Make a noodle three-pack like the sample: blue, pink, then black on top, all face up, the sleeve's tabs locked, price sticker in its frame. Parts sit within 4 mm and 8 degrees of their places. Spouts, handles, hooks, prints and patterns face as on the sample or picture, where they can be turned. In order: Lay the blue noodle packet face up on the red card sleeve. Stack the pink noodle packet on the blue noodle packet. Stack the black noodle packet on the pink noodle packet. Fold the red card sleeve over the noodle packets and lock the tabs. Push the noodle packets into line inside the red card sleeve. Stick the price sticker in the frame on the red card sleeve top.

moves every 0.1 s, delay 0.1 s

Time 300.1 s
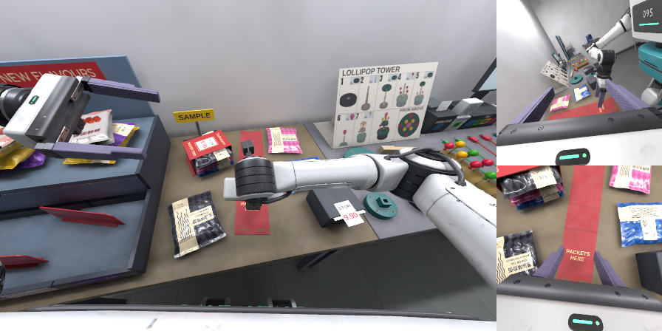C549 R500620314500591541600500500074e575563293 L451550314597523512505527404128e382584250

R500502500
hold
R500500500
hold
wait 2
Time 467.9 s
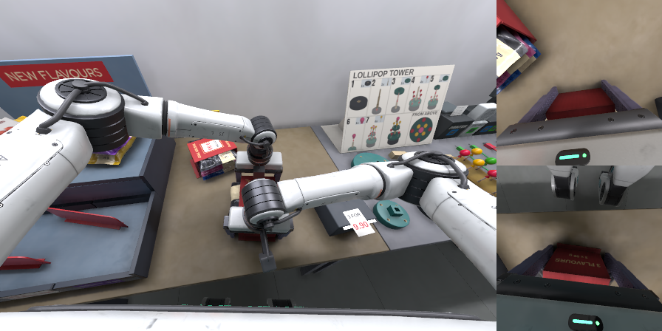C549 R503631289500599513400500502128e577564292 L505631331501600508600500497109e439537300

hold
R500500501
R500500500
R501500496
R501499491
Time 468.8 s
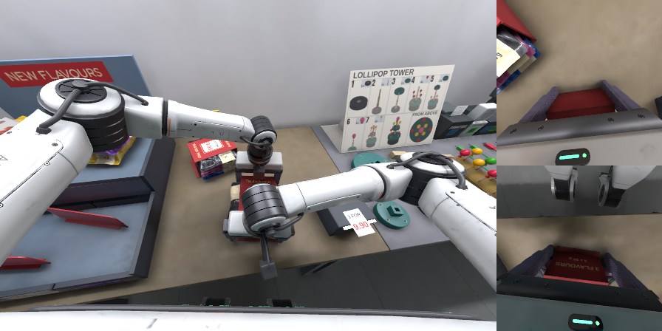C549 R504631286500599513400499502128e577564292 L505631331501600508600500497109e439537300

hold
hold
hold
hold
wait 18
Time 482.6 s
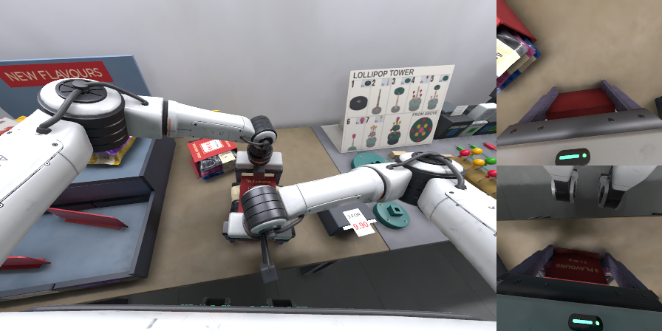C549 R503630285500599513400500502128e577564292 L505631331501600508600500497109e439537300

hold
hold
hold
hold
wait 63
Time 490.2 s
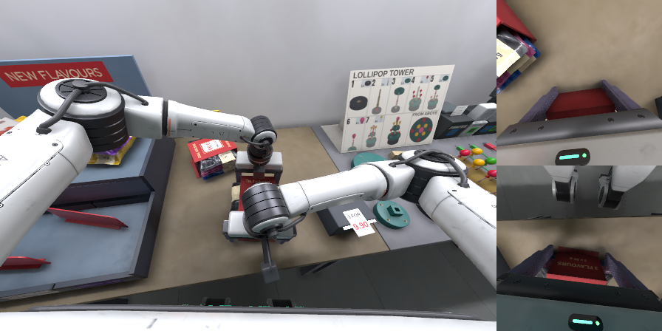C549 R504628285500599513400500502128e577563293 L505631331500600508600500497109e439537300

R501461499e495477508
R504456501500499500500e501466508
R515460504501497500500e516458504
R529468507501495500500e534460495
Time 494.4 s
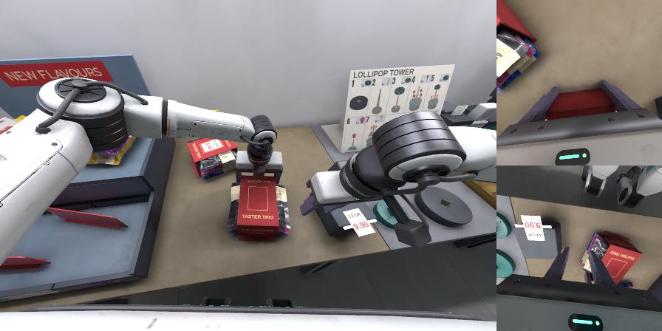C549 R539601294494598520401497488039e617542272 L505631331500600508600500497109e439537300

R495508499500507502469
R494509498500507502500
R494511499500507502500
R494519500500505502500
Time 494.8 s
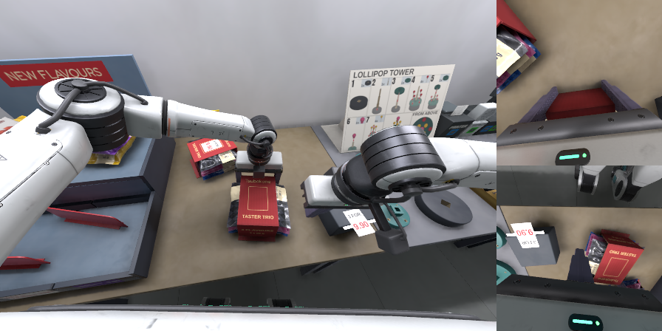C549 R537604294494598521400494499000e616544274 L505631331500600508600500497109e439537300

R494528500500503501500
R495534500e495515502
R495537501
R496537502
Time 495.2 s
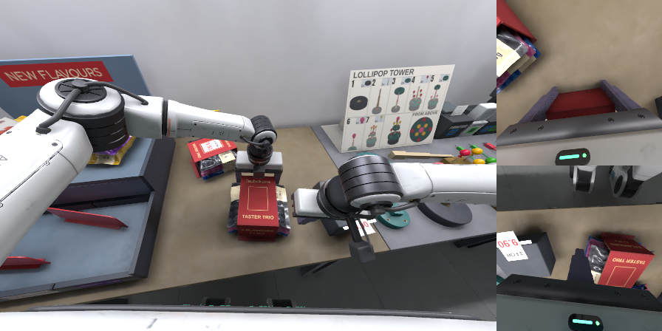C549 R534618294494598521400493503000e614550275 L505631331501600508600500497109e439537300

R496533502
R495522503
R493512505
R493505505
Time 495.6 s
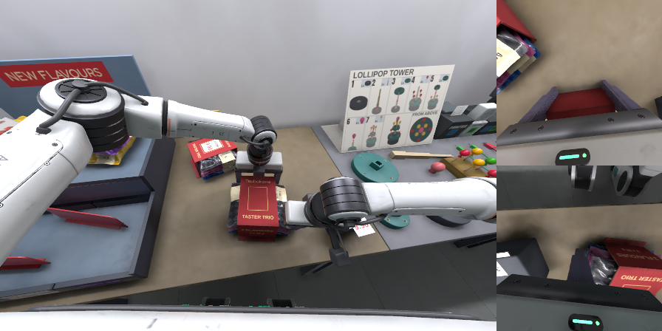C549 R532630295494598521400493503000e611557275 L505631331500600508600500497109e439537300

R495501506
R495500506
R495500506
R495499505
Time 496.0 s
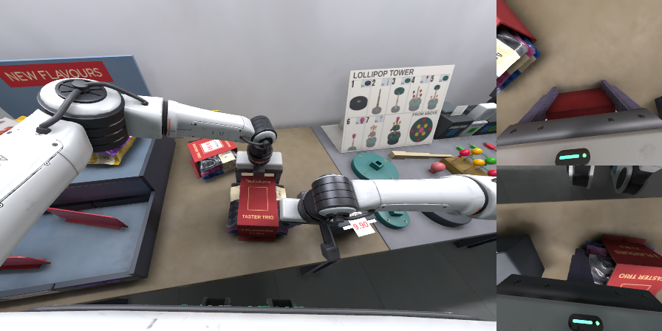C549 R529631298494598521400493503000e609558277 L505631331500600508600500497109e439537300

R496499504
R498500502
hold
hold
hold
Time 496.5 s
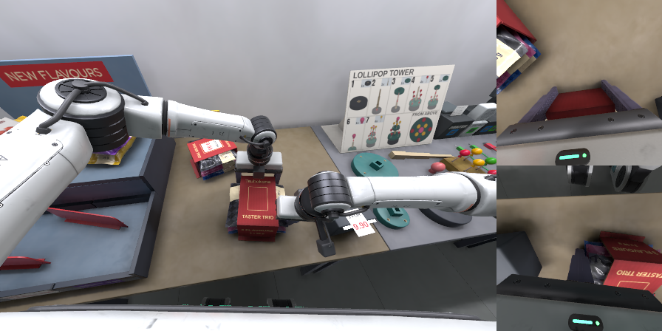C549 R528631299493598521400493503000e607559279 L505631331500600508600500497109e439537300

hold
hold
hold
hold
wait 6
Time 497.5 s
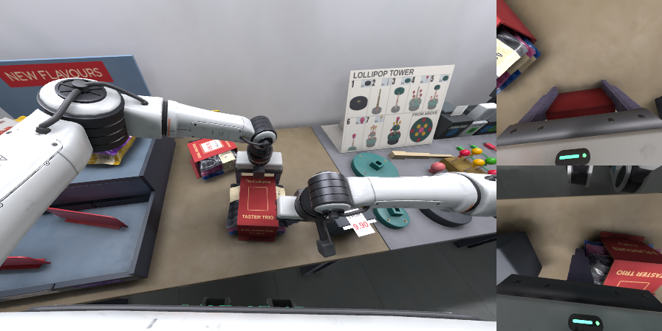C549 R528631299493598521400493503000e607559279 L505631331500600509600500497109e439537300

hold
hold
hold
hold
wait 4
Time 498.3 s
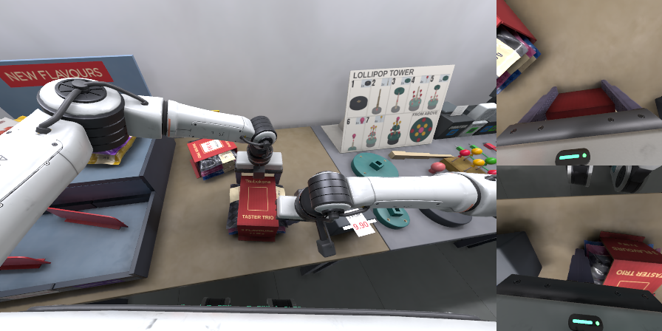C549 R528631299493598521400493503000e607559279 L505631331501600509600500497109e439537300

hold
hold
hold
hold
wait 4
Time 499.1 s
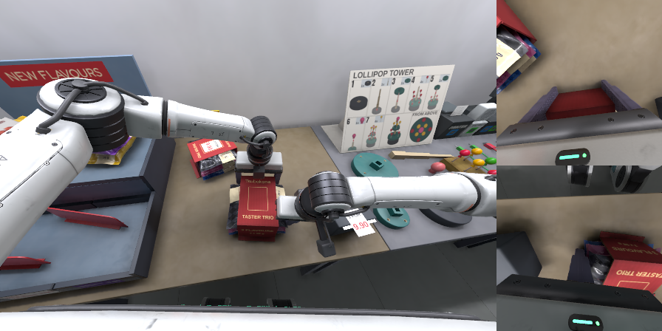C549 R528631299493598521400493503000e607559279 L505631331501600509600500497109e439537300

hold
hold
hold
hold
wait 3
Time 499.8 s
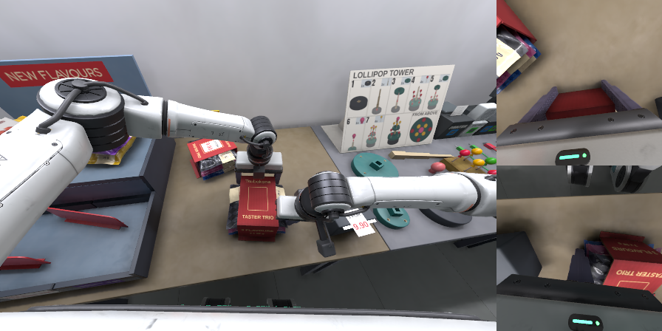C549 R528631299493598521400493503000e607559279 L505631331500600509600500497109e439537300

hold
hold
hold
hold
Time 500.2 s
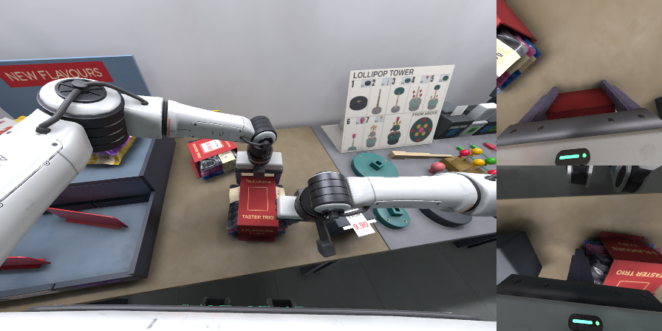C549 R528631299493598521400493503000e607559279 L505631331500600509600500497109e439537300

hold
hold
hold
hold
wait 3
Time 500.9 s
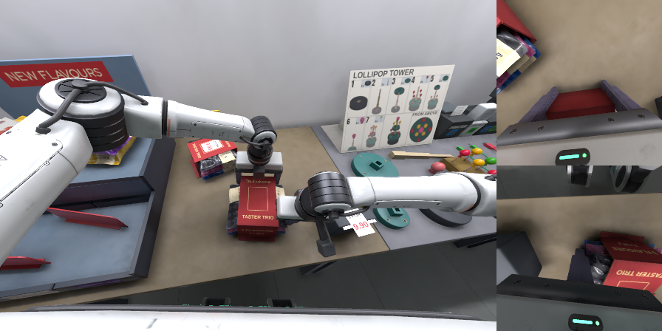C549 R528631299493598521400493503000e607559279 L505631331500600509600500497109e439537300

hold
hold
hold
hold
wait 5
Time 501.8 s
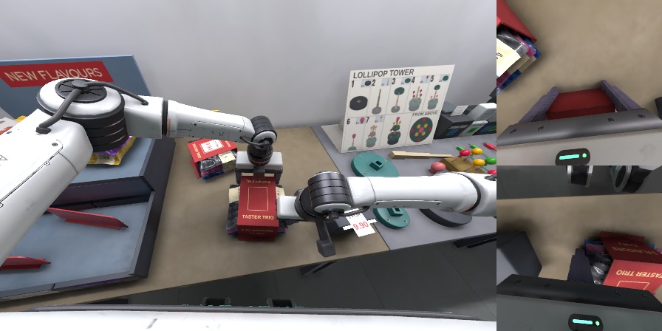C549 R528631299493598521400493503000e607559278 L505631331501600509600500497109e439537300

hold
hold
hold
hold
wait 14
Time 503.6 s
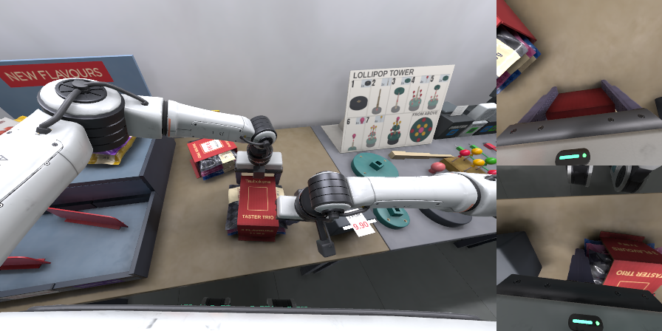C549 R528631299493598521400493503000e607559278 L505631331500600508600500497109e439537300

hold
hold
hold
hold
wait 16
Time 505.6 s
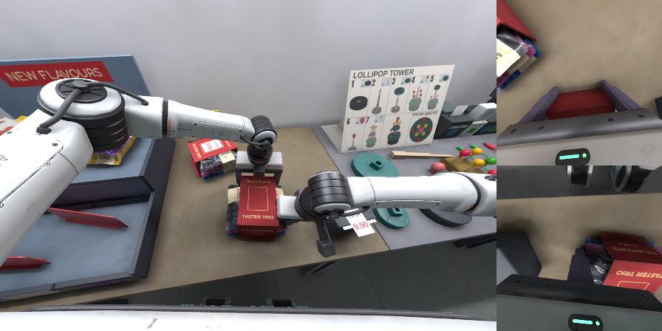C549 R528631299493598521400493503000e607559279 L505631331500600508600500497109e439537300

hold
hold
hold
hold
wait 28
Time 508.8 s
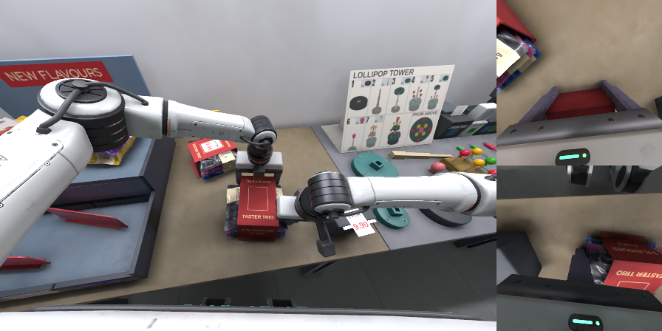C549 R528631299493598521400493503000e607559279 L505631331500600508600500497109e439537300

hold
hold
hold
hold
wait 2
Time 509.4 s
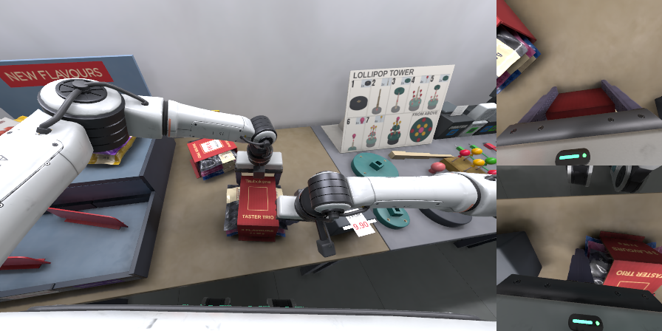C549 R528631299493598521400493503000e607559278 L505631331500600508600500497109e439537300

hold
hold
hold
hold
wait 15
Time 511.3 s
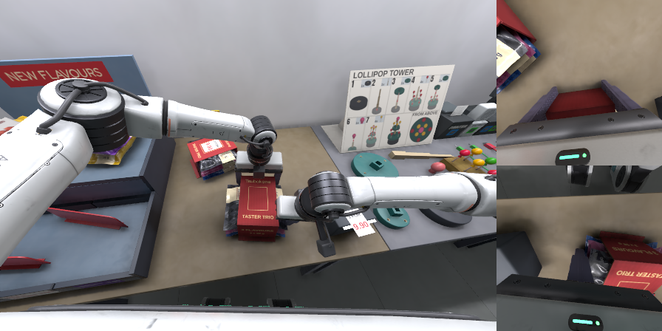C549 R528631299493598521400493503000e607559279 L505631331500600508600500497109e439537300

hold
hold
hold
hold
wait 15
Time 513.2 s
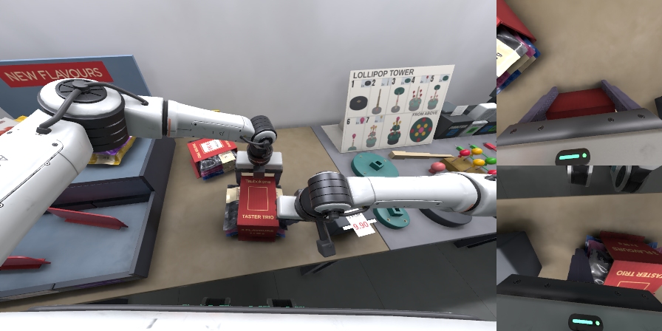C549 R528631299493598521400493503000e607559278 L505631331501600508600500497109e439537300

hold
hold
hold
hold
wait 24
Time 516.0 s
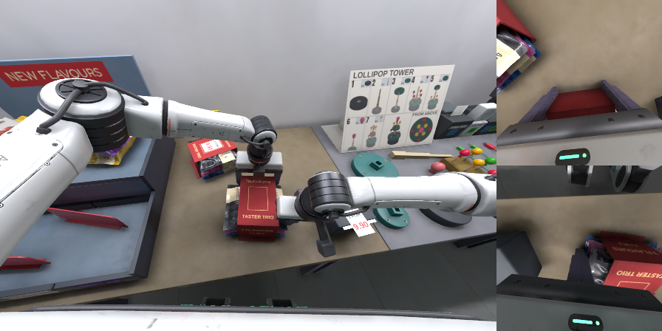C549 R528631299493598521400493503000e607559278 L505631331500600508600500497109e439537300

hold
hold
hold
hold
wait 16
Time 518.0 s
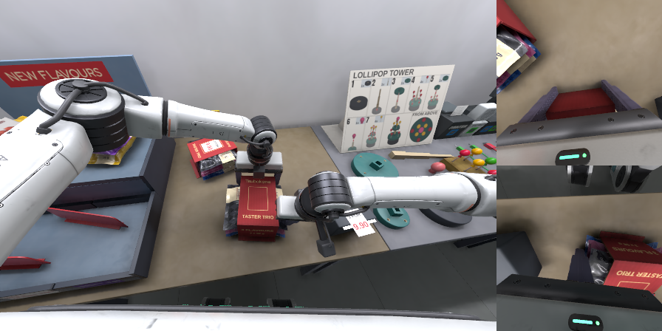C549 R528631299493598521400493503000e607559278 L505631331500600508600500497109e439537300

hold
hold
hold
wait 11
R505499498
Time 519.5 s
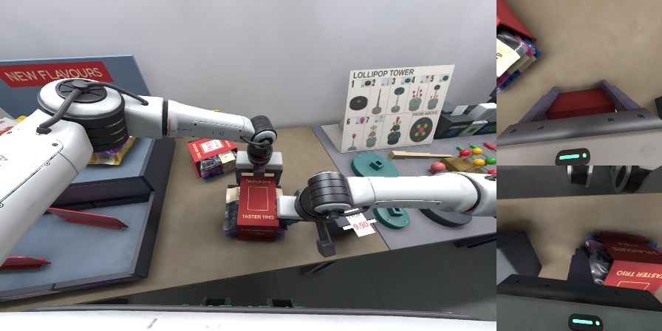C549 R528631299493598521400493503000e607559279 L505631331500600508600500497109e439537300

R509495496
R509484494500500501500
R506471492
R503459491
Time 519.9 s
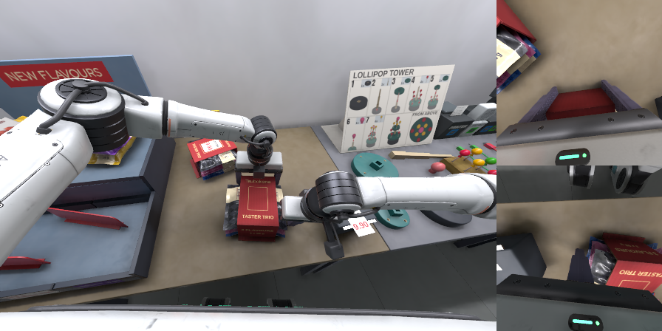C549 R531628297493598521400492503000e611556276 L505631331501600508600500497109e439537300

R499454490
R486459491500499499500
R471469494500498497500
R456484497500498496500e446489541
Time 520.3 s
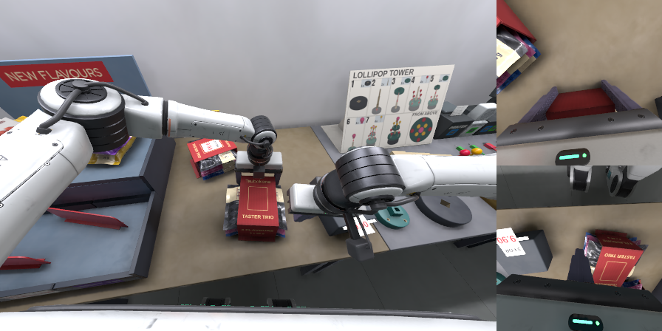C549 R529609293493597521400492502000e609548279 L505631331501600508600500497109e439537300

R447495499501498496500
R445499499501498496500
R445500499501497497500
R444500499501497497500
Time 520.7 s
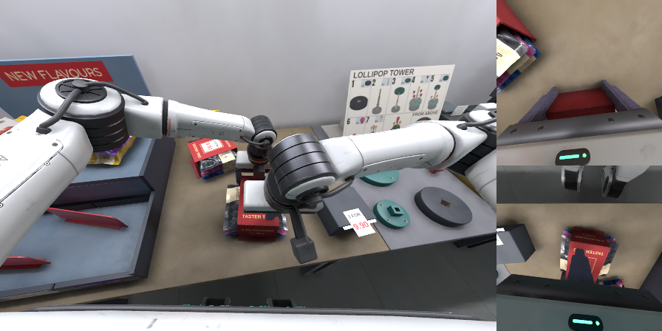C549 R508605292499598522400499499000e582545295 L505631331501600508600500497109e439537300

R445501499501497497500e437489508
R448507501502497498500e443486502
R453515504503498498500e451494498
R464527507504499500500e463509495
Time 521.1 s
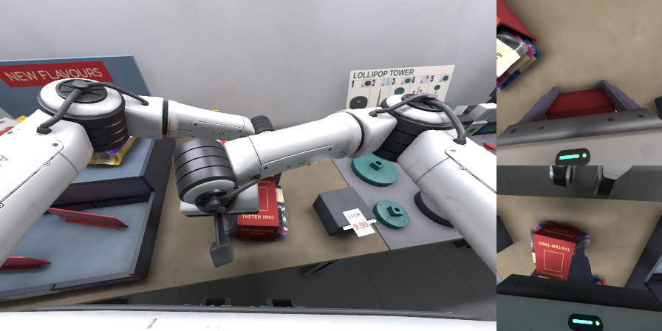C549 R484606292503597524400504495000e554541299 L505631331500600508600500497109e440537300

R476537510505499501500
R487537517506499501500
R493532523505499501500e499519498
R498524527505499502500e505517499
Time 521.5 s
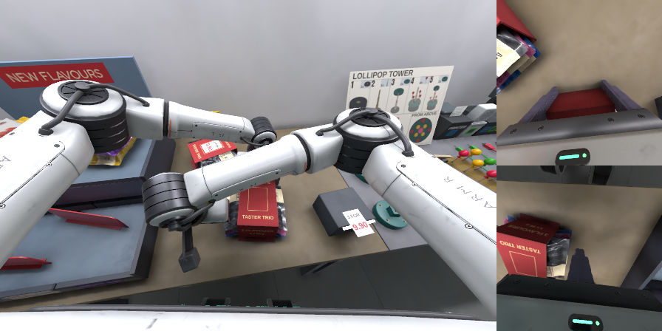C549 R473619295504595529400506495000e541547297 L505632331500600508600500497109e439538300

R501518527504499502500e507511500
R502512521503499501500
R501508514502500500500
R501504507
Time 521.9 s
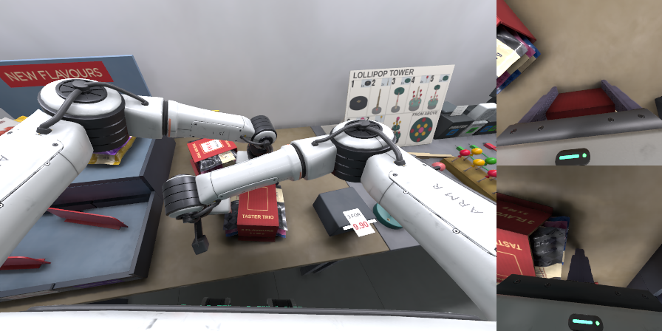C549 R472628307502593536400505494000e543551297 L505631331501600508600500497109e439537300

hold
hold
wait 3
R500499500
hold
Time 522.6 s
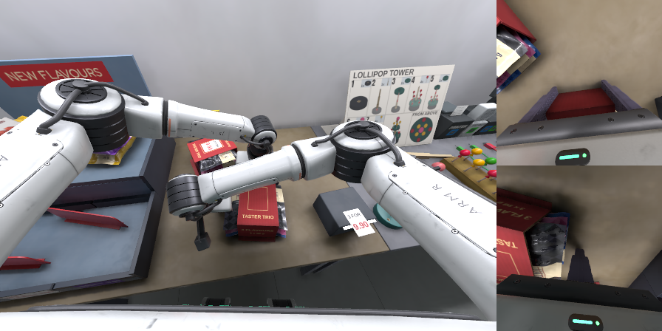C549 R472630309503593537400505494000e543551297 L505631331500600508600500497109e439537300

hold
hold
hold
R505502500501500498500
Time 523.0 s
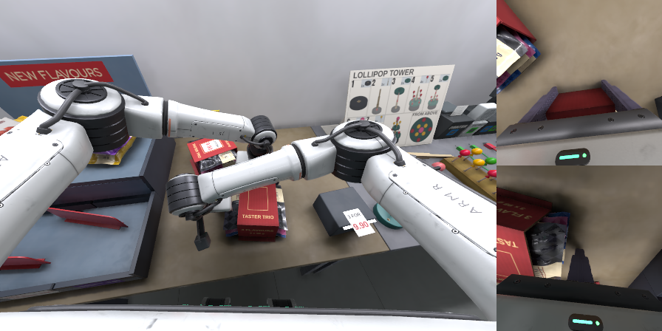C549 R472629309503593537400505494000e543551297 L505631331500600508600500497109e439537300

R511503500501500496500
R513502500500499497500
R512501500500500498500
R510501500
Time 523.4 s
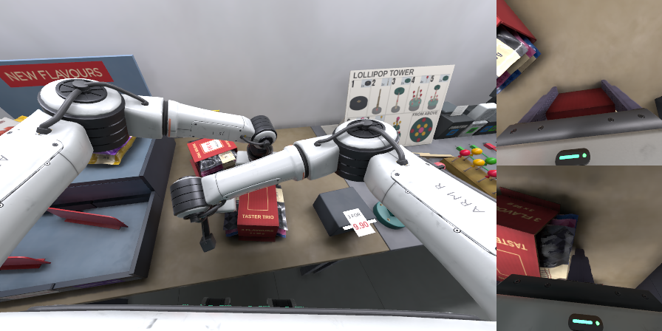C549 R477630309506592538401509494000e544551297 L505631331500600508600500497109e439537300

R509501500500500499500
R508500500
R506500500
R504500500
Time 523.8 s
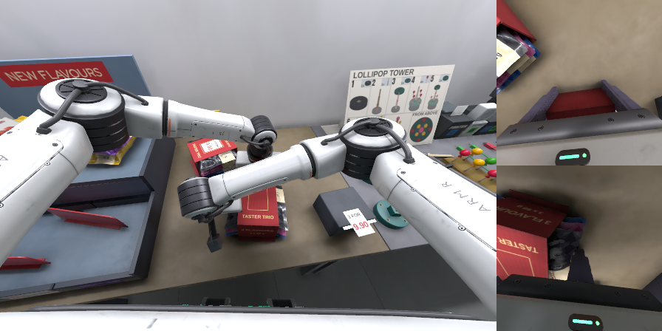C549 R480630309507592538401510494000e547550297 L505631331500600508600500497109e439537300

hold
hold
hold
hold
hold
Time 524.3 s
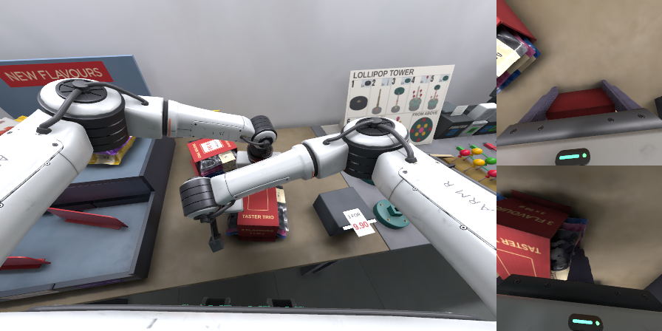C549 R481630309507592538401510494000e548550298 L505631331500600508600500497109e439537300

hold
hold
hold
hold
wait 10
